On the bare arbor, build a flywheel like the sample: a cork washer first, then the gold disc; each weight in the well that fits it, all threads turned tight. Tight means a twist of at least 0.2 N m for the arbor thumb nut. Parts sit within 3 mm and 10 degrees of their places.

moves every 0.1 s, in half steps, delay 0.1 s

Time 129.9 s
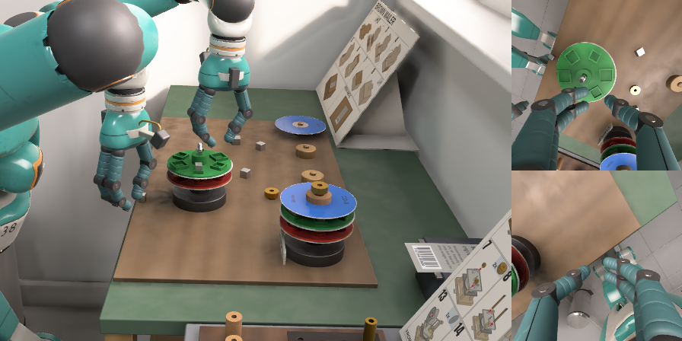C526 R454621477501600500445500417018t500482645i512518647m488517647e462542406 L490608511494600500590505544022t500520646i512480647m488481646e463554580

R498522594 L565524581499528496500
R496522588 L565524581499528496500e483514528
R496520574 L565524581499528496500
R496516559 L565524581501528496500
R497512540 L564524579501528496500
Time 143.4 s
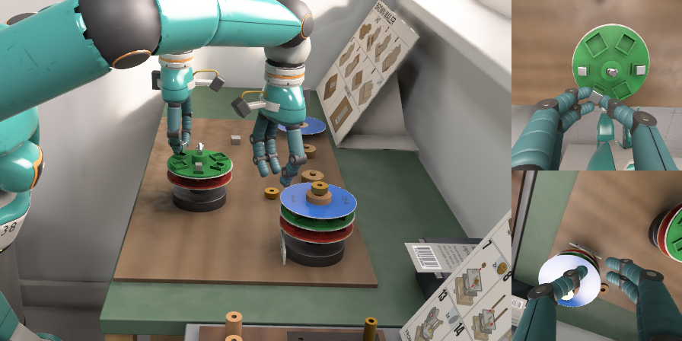C526 R513609477501600500447501585026t500478646i512521647m488521646e463542422 L469615516501600504498504400007t500512645i512485647m488489645e459558587

L499506496499496496500t500497499i500507497
L498504501
L500506500
L500506500
L500506500
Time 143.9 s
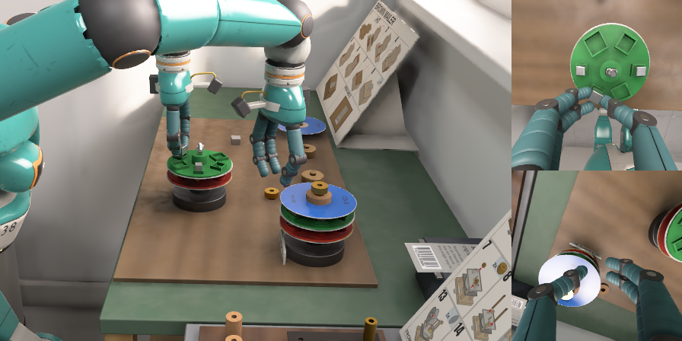C526 R513609477501600500447501585026t500478646i512521647m488521646e463542422 L469617515503600504499504400008t500512645i512485646m488489645e459559587

L500504500
hold
L500502500
hold
hold
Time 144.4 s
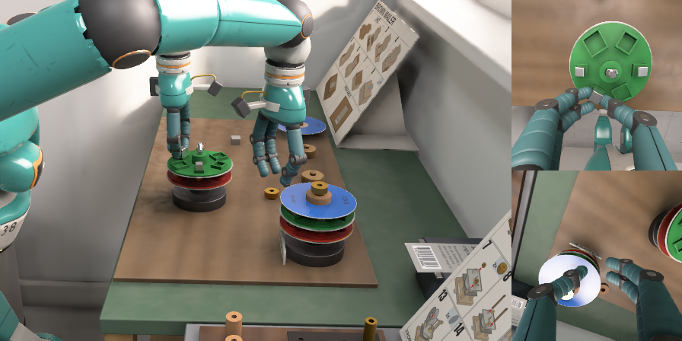C526 R513609477501600500447501585026t500478646i512521647m488521646e463542422 L469618515503600504500504400008t500512645i512486646m488489645e459559587

L500496500
L500490500
L500488500
L500490500
L500494500
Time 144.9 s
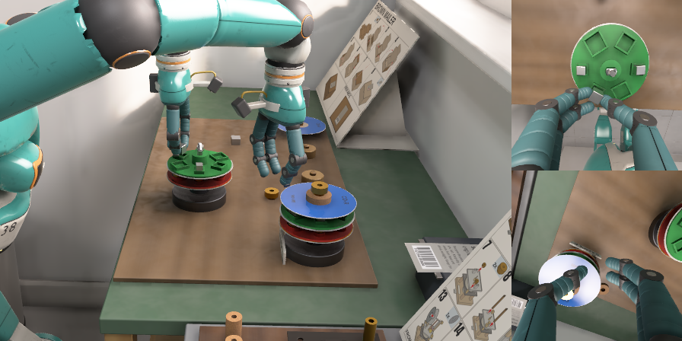C526 R513609477501600500447501585026t500478646i512521647m488521646e463542422 L469616515503600504500504400008t500512645i512486646m488489645e459559587

hold
hold
L500502500
L501504502
L501506502502502499500
L500506500
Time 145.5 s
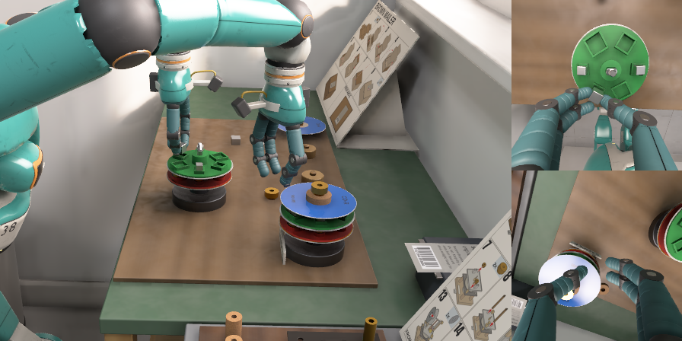C526 R513609477501600500447501585026t500478646i512521647m488521646e463542422 L469616515503600504499504400008t500512645i512486646m488489645e459559587

L500506500500500500500
L500506500
L500506500
hold
L500502500
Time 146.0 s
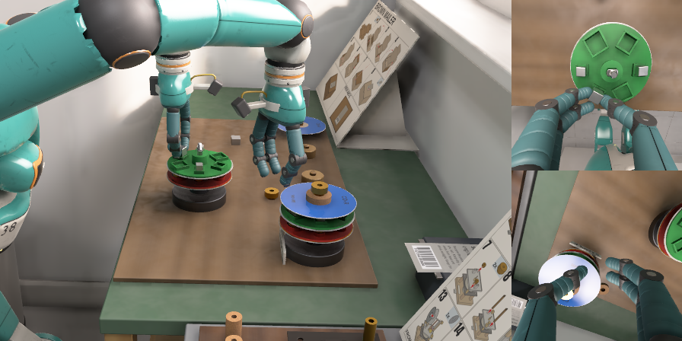C526 R513609477501600500447501585026t500478646i512521647m488521646e463542422 L469618515503600504499504400008t500512645i512486646m488489645e459559587

hold
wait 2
R505502511502502499500 Lt500498499i500503499
R512502526503500497500 Lt500501500i500501500
R519506544507500494500 Lt500502500i500498500m500498500
R525510559509500493500 Lt500503500i500497500m500497500
